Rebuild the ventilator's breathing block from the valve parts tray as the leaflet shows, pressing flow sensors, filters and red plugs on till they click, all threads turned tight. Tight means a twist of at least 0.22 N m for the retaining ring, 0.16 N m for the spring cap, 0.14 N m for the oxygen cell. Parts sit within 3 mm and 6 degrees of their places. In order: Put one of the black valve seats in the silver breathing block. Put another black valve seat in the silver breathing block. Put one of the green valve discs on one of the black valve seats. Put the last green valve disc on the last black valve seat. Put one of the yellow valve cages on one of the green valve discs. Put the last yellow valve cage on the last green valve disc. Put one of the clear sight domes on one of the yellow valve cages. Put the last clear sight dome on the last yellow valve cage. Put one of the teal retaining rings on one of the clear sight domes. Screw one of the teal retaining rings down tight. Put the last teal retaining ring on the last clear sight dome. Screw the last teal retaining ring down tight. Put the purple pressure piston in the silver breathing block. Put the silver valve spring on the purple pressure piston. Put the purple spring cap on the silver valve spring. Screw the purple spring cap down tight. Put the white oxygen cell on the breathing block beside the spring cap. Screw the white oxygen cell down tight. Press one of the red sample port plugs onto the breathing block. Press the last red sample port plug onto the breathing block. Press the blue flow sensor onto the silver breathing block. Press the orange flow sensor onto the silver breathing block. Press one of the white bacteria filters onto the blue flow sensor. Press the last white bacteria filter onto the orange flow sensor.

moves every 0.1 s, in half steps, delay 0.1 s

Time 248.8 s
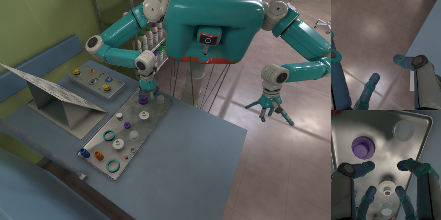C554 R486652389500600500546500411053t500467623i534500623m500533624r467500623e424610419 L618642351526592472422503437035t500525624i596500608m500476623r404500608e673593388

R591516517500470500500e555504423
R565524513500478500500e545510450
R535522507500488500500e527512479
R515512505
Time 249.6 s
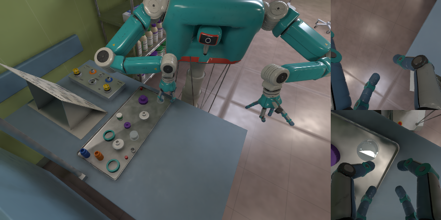C554 R504658392500600500563500423053t500467623i534500623m500533624r467500623e434613407 L618642351526592472422503437035t500525624i596500608m500476623r404500608e673593388

B500500499
B500500489
B500500472
B500500455
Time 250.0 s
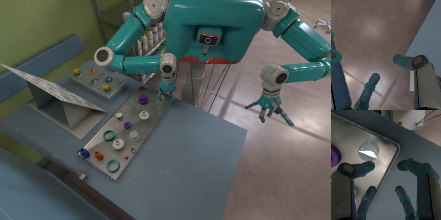C554 R502658393500600500561501421053t500467623i534500623m500533624r467500623e433613411 L614642349525592471420503440035t500525624i596500608m500476623r404500608e671593384

B500498448
L498498498 B500497451
R500498500 B500495464
B500494482
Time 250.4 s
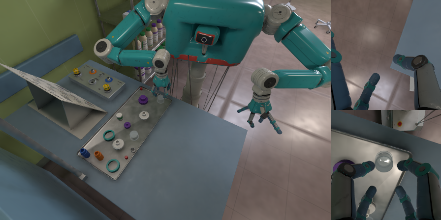C554 R495658401500600500550500413053t500467623i534500623m500533624r467500623e429613428 L600642342521592468413503451035t500525624i596500608m500476623r404500608e661593369

L502498502
L503498505
L503496505
hold
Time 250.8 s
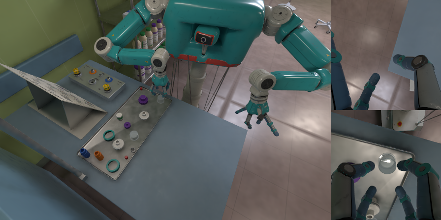C554 R494658401500600500549500413053t500467623i534500623m500533624r467500623e428613429 L600642341521592467412503452035t500525624i596500608m500476623r404500608e661593368

hold
hold
hold
R504524503 B500500500
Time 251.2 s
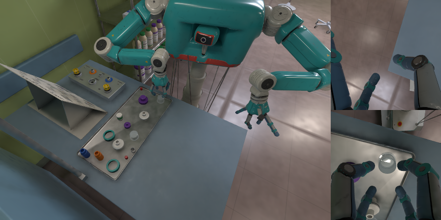C554 R494658401500600500549500413053t500467623i534500623m500533624r467500623e428613429 L599642341521592467412503452035t500525624i596500608m500476623r404500608e661593368

R506552501
R504558499
R502544502
R501524504
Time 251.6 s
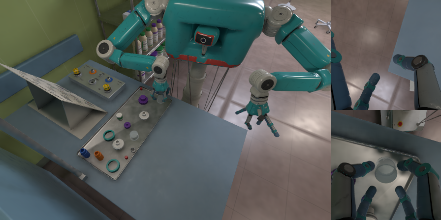C554 R495669401500600501549501413053t500467623i534500623m500533624r467500623e430617431 L599642341521592467412503452035t500525624i596500608m500476623r404500608e661593367

hold
hold
hold
hold
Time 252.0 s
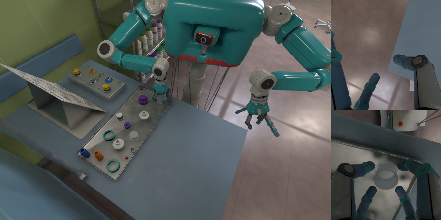C554 R495670401500600500549501413053t500467623i534500623m500533624r467500623e430618432 L599642341521592467412503452035t500525624i596500608m500476623r404500608e661593368

hold
Rt500506500i495500500m500494500r505500500
hold
R500498502t500506500i495500500m500494500r505500500
Rt500506500i495500500m500494500r505500500
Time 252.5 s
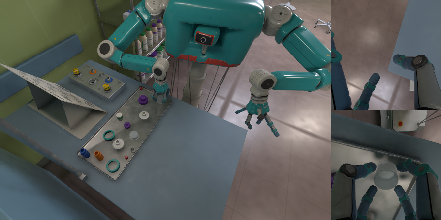C554 R495670401500600500549500413043t500472623i530500623m500529624r471500623e430618432 L599642341521592467412503452035t500525624i596500608m500476623r404500608e661593368

Rt500506500i495500500m500494500r505500500
Rt500506500i495500500m500494500r505500500
Rt500501499i495500500m500498499r505500500
Rt500503499i499500500m500496499r501500500
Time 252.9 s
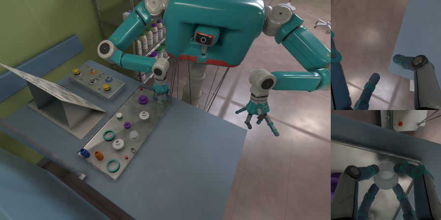C554 R495670401500600500549500413036t500476624i525500624m500526625r475500624e430618432 L599642341521592467412503452035t500525624i596500608m500476623r404500608e661593368

Rt500507497i493500497m500489496r508500497
Rt500512495i487500494m500483493r514500494
Rt500515494i483500492m500479491r518500492
Rt500514494i484500493
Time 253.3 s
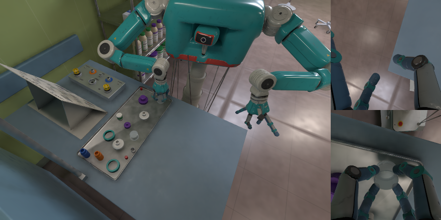C554 R495670401500600500549501413034t500477623i524500623m500524624r476500623e430618432 L599642341521592467412503452035t500525624i596500608m500476623r404500608e661593368

R500482500
R500456500
R490434498500504500500
R473422492500510500500
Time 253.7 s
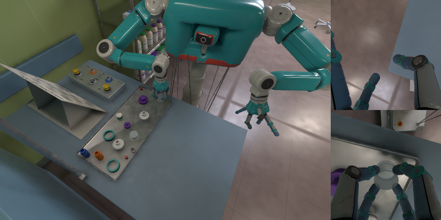C554 R494662401500600500548500412034t500477623i524500623m500524624r476500623e429615430 L600642341521592467412503452035t500525624i596500608m500476623r404500608e661593368

R448430485500518500500
R425454478500526500500
R408472479500530500500
R401480484500530500500
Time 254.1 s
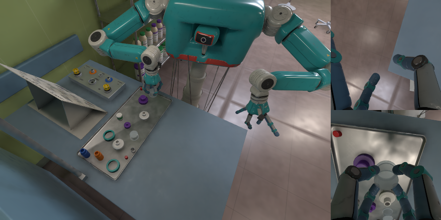C554 R479651397500600500532500405034t500477623i524500623m500524624r476500623e420604437 L599642341521592467412503452035t500525624i596500608m500476623r404500608e661593368

R400482490500530500500
R400482498500530500500
R399482506500530500500
R399482514500530502500
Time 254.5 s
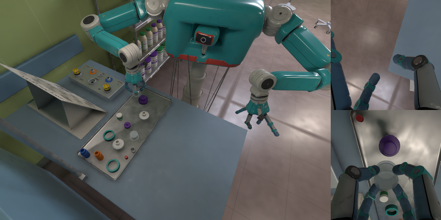C554 R457648396500600500509500400034t500477623i524500623m500524624r476500623e411593452 L599642341521592468412503452035t500525624i596500608m500476623r404500608e661593368

R402482521500532502500
R405482527500532500500
R407482536500530500500
R409482545500530500500
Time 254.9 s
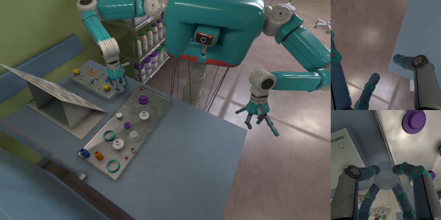C554 R436644402500600500486500401034t500477623i524500623m500524624r476500623e408578467 L599642341521592468412503452035t500525624i596500608m500476623r404500608e661593368

R414488550500530500500
R417498554500530500500
R438514544500524500500
R465532523500514500500
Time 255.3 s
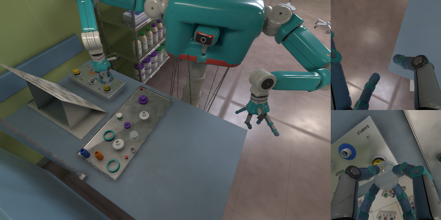C554 R419644412500600500466500406034t500477623i524500623m500524624r476500623e410561477 L600642341521592467412503452035t500525624i596500608m500476623r404500608e661593368

R488534510
R497518504
hold
hold
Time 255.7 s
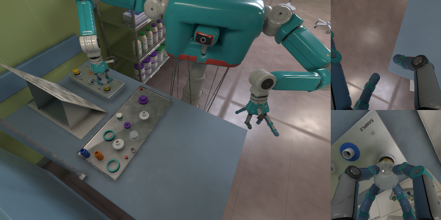C554 R417649413500600500464500407034t500477623i524500623m500524624r476500623e410564478 L599642341521592467412503452035t500525624i596500608m500476623r404500608e661593368

hold
R500500500
R500502498
R500504498
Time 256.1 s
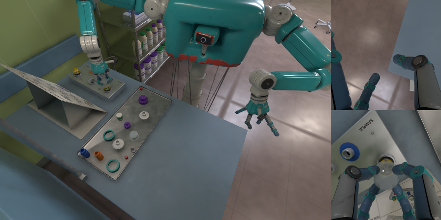C554 R417650413500600500464500407034t500477623i524500623m500524624r476500623e410564477 L599642341521592467412503452035t500525624i596500608m500476623r404500608e661593368

R500508500
R500508502
R500508502
R500508500
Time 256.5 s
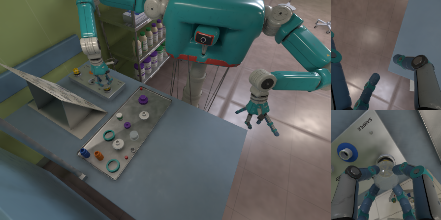C554 R417652413500600500464500407034t500477623i524500623m500524624r476500623e410567477 L599642341521592467412503452035t500525624i596500608m500476623r404500608e661593368

R500510500
R500508502
R502508502
R502508502
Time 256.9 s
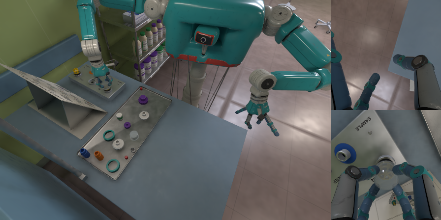C554 R417654413500600500464500407034t500477623i524500623m500524624r476500623e409569477 L599642341521592467412503452035t500525624i596500608m500476623r404500608e661593368

R500508502
R500508500
R500508500
R500506500
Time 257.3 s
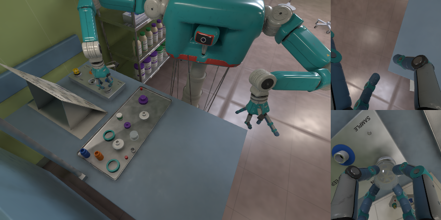C554 R417657412500600500464500407034t500477623i524500623m500524624r476500623e409571477 L599642341521592467412503452035t500525624i596500608m500476623r404500608e661593368

R500504502
R502502502
R502502502
R502502500
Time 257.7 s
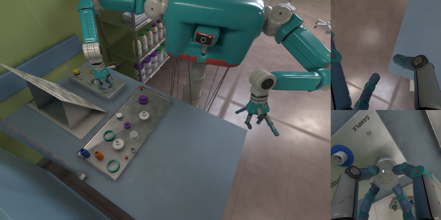C554 R417658413500600500464500407034t500477623i524500623m500524624r476500623e409572477 L599642341521592467412503452035t500525624i596500608m500476623r404500608e661593368

R500500500
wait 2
Rt500507498i492500498m500490497r509500497
R500496502t500499500i499500500m500499500r501500500
Rt500498500i501500500m500501500r499500500
